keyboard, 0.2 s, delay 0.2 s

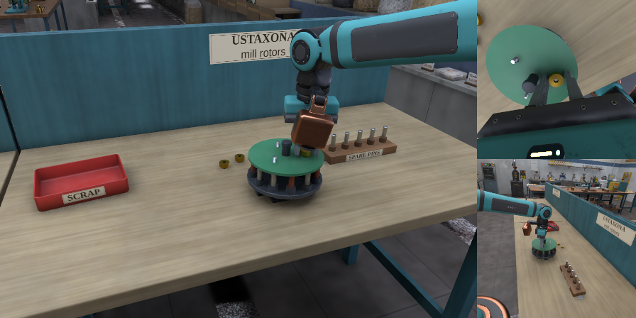R 156 381 745, 0 100 0, 100 0 -4, 33. Base. Camera 1294, 0 48 88, 100 0 0

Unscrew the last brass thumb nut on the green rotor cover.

> e23
